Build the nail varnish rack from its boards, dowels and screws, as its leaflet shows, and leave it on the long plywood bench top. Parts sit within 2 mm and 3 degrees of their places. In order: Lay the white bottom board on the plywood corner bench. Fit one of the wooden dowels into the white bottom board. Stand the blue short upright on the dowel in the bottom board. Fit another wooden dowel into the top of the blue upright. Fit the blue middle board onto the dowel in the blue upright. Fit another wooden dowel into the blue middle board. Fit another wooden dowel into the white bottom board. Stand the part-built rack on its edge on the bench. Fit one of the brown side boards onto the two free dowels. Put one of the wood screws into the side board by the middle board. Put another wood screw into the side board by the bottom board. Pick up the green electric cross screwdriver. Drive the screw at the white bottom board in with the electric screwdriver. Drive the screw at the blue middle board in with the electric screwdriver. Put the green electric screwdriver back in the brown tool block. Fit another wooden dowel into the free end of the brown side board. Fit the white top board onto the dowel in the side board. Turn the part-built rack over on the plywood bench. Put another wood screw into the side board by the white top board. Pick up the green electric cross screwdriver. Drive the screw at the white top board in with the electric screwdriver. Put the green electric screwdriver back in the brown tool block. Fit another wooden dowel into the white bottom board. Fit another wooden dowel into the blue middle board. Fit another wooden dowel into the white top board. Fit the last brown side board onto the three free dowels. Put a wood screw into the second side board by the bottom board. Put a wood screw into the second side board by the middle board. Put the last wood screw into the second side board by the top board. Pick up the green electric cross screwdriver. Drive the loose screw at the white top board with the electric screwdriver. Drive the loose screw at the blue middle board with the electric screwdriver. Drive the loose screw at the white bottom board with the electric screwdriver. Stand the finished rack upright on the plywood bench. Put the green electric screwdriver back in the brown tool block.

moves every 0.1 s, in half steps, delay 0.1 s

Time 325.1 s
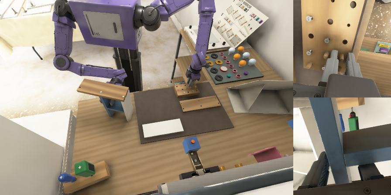C556 R443666348474500403597500474050e376646408 L574691400500600500484500599019e573570451

R500500500500500500460
R500500500500500500464
hold
L500500500
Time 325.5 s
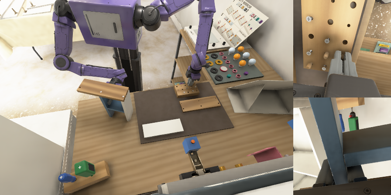C556 R443666348474500403597500474020e376646408 L574691400500600500484500599007e573570451

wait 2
R500490500
R498478499500500497500
R494454501494500481500
R490430503488498459500e475488496
R486420505484498445500e470486497
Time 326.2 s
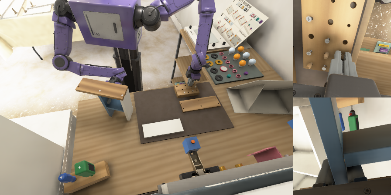C556 R443663348475501403597495475020e375645407 L574691400500600500484500599007e573570451

R485422504483496440500e470486497
R485428504483496440500
R485436504483496440500
R486458502483498440500
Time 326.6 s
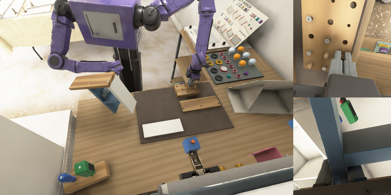C556 R441650349477501403589460479020e370643407 L574691400500600500484500599007e573570451

R486480502485498439500
R489500502485498439500
R489508502485496439500
R490510503485496439500
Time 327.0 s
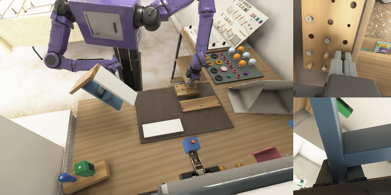C556 R438647349478500402569429485020e367641406 L574691400500600500484500599007e573570451

R490510503487496440500
R492512501489496442500e486504509
R494512501489496442500 L500496500
R494514501487496440500 L500474500
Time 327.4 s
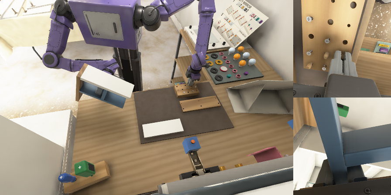C556 R437649349481500402540409492020e364640407 L574691400500600500484500599007e573570451

R497512500487498440500 L499450502
R497514500489498442500 L491426498
R497514500489496442500 L480418493e468460529
R499514502489496442500 L457432478502500501500
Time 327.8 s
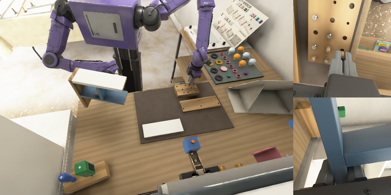C556 R436652349482500402505400499020e363641408 L573683399500600500484500599007e570567455

R500514500489496442500 L432456461503500502500
R504514498492496441500 L400484443505500504500
R507514498492496441500e500508507 L379504432505500504500
R507512498492496441500 L364518428505502504500
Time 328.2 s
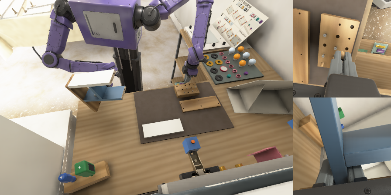C556 R436655349485500401469405505020e362641409 L561676392499600502484498599007e569564455

R508512499489496442500 L358524429505502504500e547570388
R508510499489496442500 L354524431e540584380
R511510498492496441500 L352520434500500503500e526596375
R511508498493496442500 L348512436
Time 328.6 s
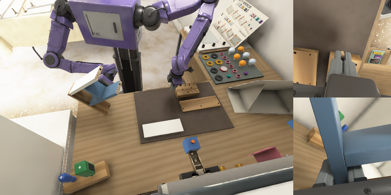C556 R438657348487499401437423509020e362643410 L538680380498600505485495599007e577575437

R513508500493496442500 L347502441
R513512500493496442500 L348492443496500502500
R513522500492498441500 L345484447
R514540498493498442500 L344482448496500499500
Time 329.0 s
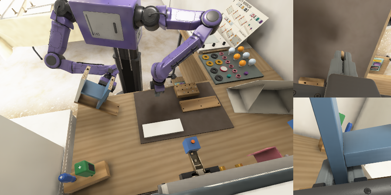C556 R440659348489500401413451509020e363644410 L512680369497600504484495599007e578594416

R516556499493496442500e519520512 L344484451494498498500
R516572499494496441500 L347496451495498496500
R514578501495496444500 L355512454495498496500e390594390
R509562502496498462500 L385536464e403574420
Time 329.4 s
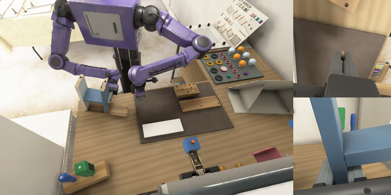C556 R443669347491500400401486509020e367647412 L487678360499600502483498599007e567613395

R506540502 L420556477497500498500e429558455
R502522501 L460566490
R500514503 L486562499
L499544502
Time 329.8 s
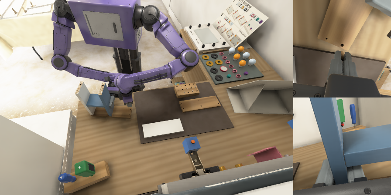C556 R443677347491500400400499509020e370649413 L473687356501600501483499599007e553624383

R500502503500500503500
hold
hold
R500502503
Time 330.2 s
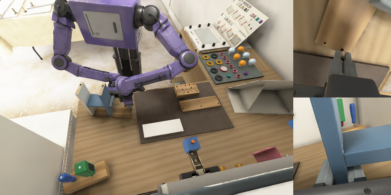C556 R443677347491500400400500509020e370649413 L473691356500600500483500599007e552626384

hold
L500504500
L500512500
L498518499
L500520500499500502500
L500516500
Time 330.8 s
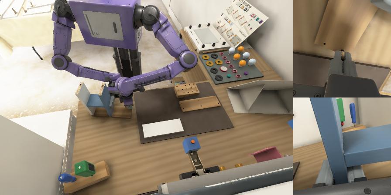C556 R443677347491500400400500509020e370649413 L473693356500600500483500599007e552627384

hold
hold
hold
L500508500
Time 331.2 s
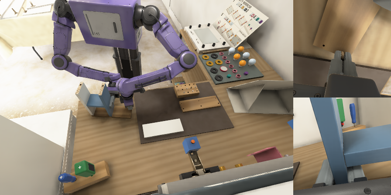C556 R443677347491500400400500509020e370649413 L473694356500600500483500599007e552627385

L500512500
L500512500
hold
L500504500
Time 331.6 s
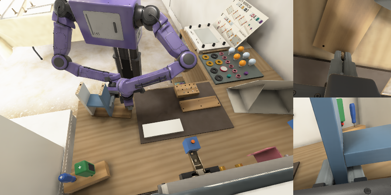C556 R443677347491500400400500509020e370649413 L473695356500600500483500599007e552628385

L500502500500502500512
hold
L500498500500500500500
hold
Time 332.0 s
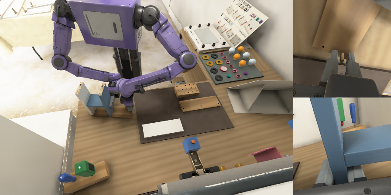C556 R443677347491500400400500509020e370649413 L473696356500600500484500599019e552628385

L500496500
L500486500
L500476497
L501476486
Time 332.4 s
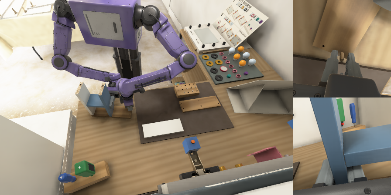C556 R443677347491500400400500509020e370649413 L473694356500600500483500599019e552627385

L504488475
L504506478
L502522487
L501530496
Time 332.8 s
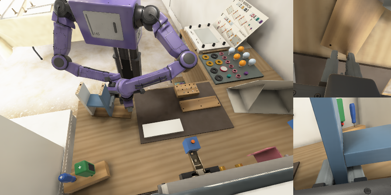C556 R443677347491500400400500509020e370649413 L474693353500600500483500599019e551626384

L500534500
L501532498
hold
hold
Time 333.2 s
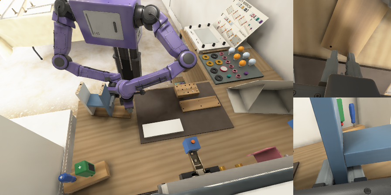C556 R443677348491500400400500509020e370649413 L474694353499600500484500599019e551627384

hold
L501514498
L501498498
L501478498498500499500
L504456495500500497500
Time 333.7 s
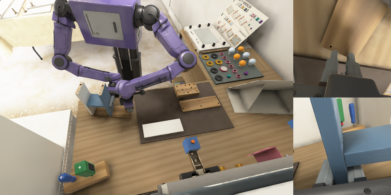C556 R443677347491500400400500509020e370649413 L474694353500600501484499599019e551627383

L515436484500500487500
L530432467504500475540
L546442445506500459540
L558454429508500446540
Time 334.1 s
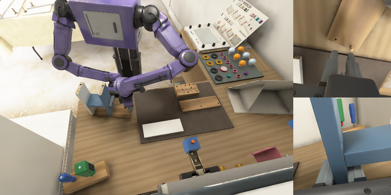C556 R443677348491500400400500509020e370649413 L476685350506600501484500599030e550622381

L568468419511500436536
L573474412511500431500
L577482407511500428500
L577490407509500427500
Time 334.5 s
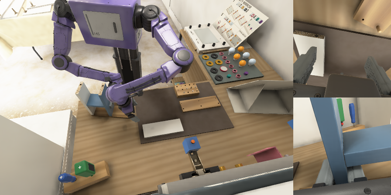C556 R443677347491500400400500509020e370649413 L487679338538592507484499599094e540613370

L569508414509500434500
L557526428506500445500
L539540452505502464500
L522544474500502480500
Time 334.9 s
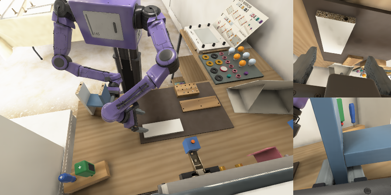C556 R443677347491500400400500509020e370649413 L498680324569571513483499599094e522607363

L510534490
hold
hold
hold
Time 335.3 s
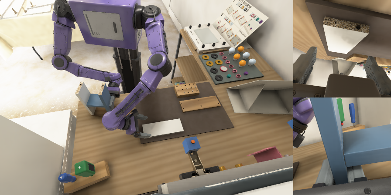C556 R443677347491500400400499509020e370649413 L501685320575564513484500599094e516611363

hold
L500520497
L500536497501502498500
L500548497
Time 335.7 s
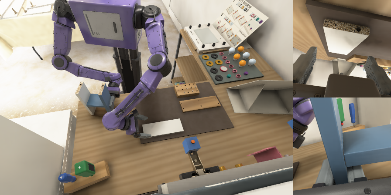C556 R443677347491500400400499509020e370649413 L501687320575565512484500599094e515612363

L500548497
L501544498500500500500
L500540500
L500526500
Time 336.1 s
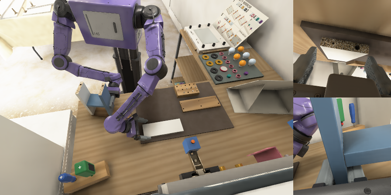C556 R443677347491500400400499509020e370649413 L501695320576564512484500599094e511617364

hold
L500504500
hold
hold
L500500500500500500460
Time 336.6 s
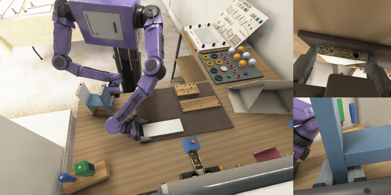C556 R443677347491500400400499509020e370649413 L501697320576564512484500599094e510620365

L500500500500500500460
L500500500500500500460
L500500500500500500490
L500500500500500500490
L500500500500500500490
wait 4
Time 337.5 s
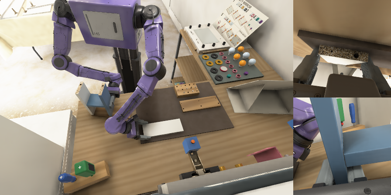C556 R443677347491500400400499509020e370649413 L501698320576564512484500599080e510620364

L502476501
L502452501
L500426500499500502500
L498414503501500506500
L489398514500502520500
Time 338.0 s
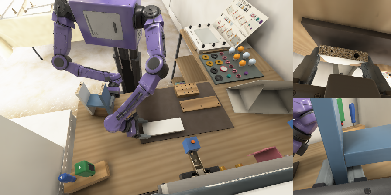C556 R443677347491500400400499509020e370649413 L501691320575565512485500599080e513615363

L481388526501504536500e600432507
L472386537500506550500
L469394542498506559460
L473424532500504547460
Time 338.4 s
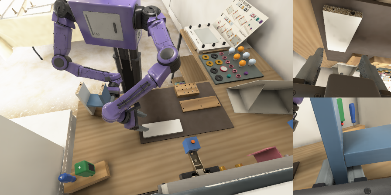C556 R443677347491500400400499509020e370649413 L498674323564577510487498599070e528604364

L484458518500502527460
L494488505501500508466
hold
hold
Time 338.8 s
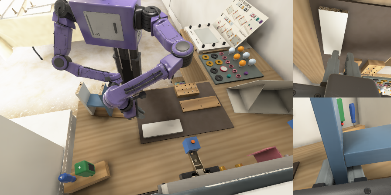C556 R443677347491500400400499509020e370649413 L495664327547588508490497599000e539601368

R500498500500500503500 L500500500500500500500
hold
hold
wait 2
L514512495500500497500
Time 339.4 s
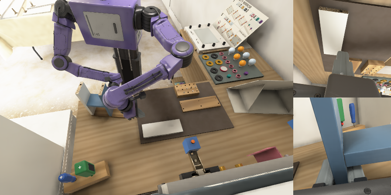C556 R443677347491500400400499509020e370650413 L495664327547588508490496599000e538601368

L530528490499498492540
L553550482498498486540
L569564474497496480540
L573578472498496479540
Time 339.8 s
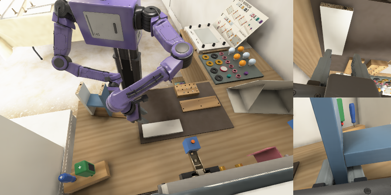C556 R443677347491500400400499509020e370650413 L500669325551586508489498599052e539603368

L566584475498496479540
L545576484499498484514
L523562492
L508538499498500496500
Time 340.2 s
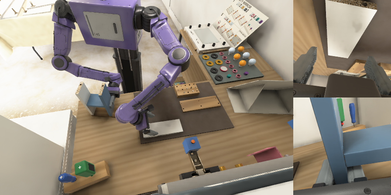C556 R443677347491500400400499509020e370649413 L510683321560579509486499599094e537608368

hold
hold
hold
hold
L500518503
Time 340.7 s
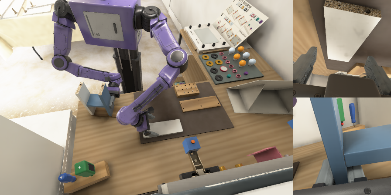C556 R443677347491500400400499509020e370649413 L511686321561579508486500599094e536611368

L500534503
L500546503
L499544502
L499542502
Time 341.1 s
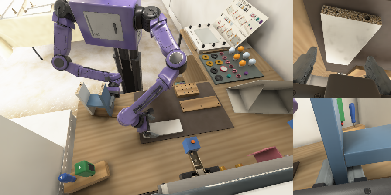C556 R443677347491500400400499509020e370649413 L511691321561579509486500599094e535614368

L499538502
hold
L499512502
hold
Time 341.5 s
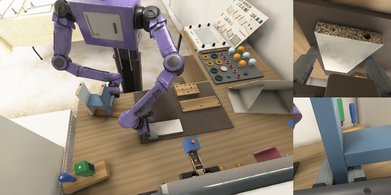C556 R443677347491500400400499509020e370649413 L511697321561579509486500599094e533617368

hold
L500500500
hold
L502500501500498500460
L502500501500500500460
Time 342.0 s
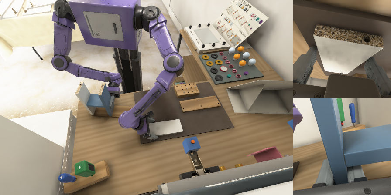C556 R443677347491500400400499509020e370649413 L511698321561579508486500599094e533618368

L502498501500500500460
L500498500500500500490
L500498500500500500490
L500500500500500500490
hold
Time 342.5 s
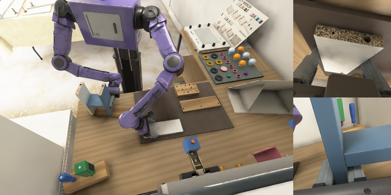C556 R443677347491500400400499509020e370649413 L511698321561579509486500599080e533618368

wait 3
L499476502
L499454502
L499428502500500503500
L495416506500500507500
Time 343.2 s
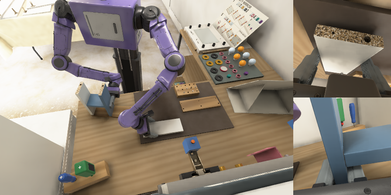C556 R443677347491500400400499509020e370649413 L511694321561579508486500599080e534616368

L482404517499502522500
L468398526500504537500
L458402536500506550500
L452412541501506558500
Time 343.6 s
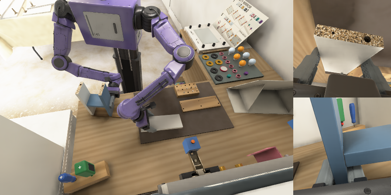C556 R443677347491500400400499509020e370649413 L507678324549587507488499599080e542608370

L448422543501506563500
L446430542499506564500
L446434542499508564500e562506557
L448436543499508564500e558506559
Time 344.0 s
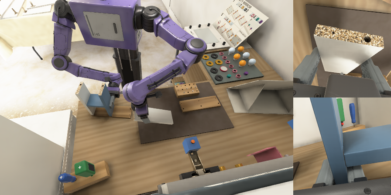C556 R443677347491500400400499509020e370649413 L499665331515599505493496600080e555606379

L448438543499508564500e555506561
L448440543499508564500
L446440542499508564500
L445442544499506564500
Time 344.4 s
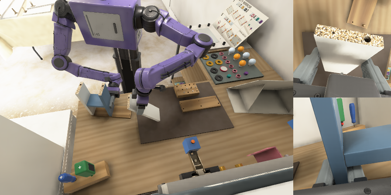C556 R443677347491500400400499509020e370649413 L490655338478597504499496600080e564606389

L446444545498506566500
L449448544499506564500
L453456540499506562500
L458466536501506556500
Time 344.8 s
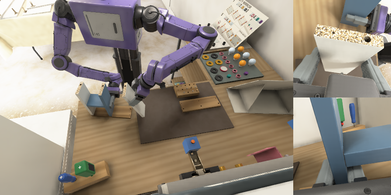C556 R443677347491500400400499509020e370649413 L481646345444583505505498600080e572604399

L464484531500504547500
L472502524500504537500
L481524518499502524500
L489536512501502516500
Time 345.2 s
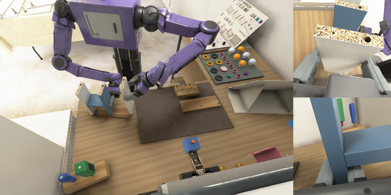C556 R443677347491500400400499509020e370649413 L475644350425565506508500600080e575601406

L495532506
hold
hold
hold
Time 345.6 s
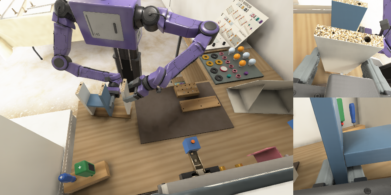C556 R443677347491500400400499509020e370649413 L474649351422562507509500600080e575602406

hold
L499510502
L500522500
L500528500
L500526500
